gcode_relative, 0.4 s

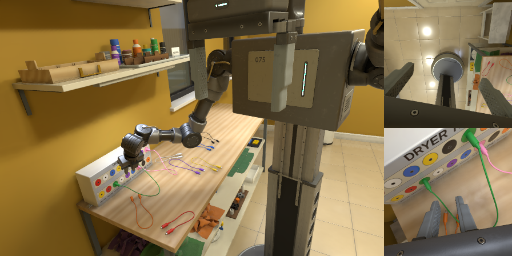R 396 -601 148, -6 -51 -86, -99 10 0, 26. L 572 127 643, 0 0 -100, 0 -100 0, 110. Base. Camera 819 290 717, -65 -66 -38, -69 72 -8

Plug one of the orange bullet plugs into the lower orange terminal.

T1 G91 G1 X23.4 Y25.6 Z-58.4 A-5.8 B0.9 C-13.7 S26.5
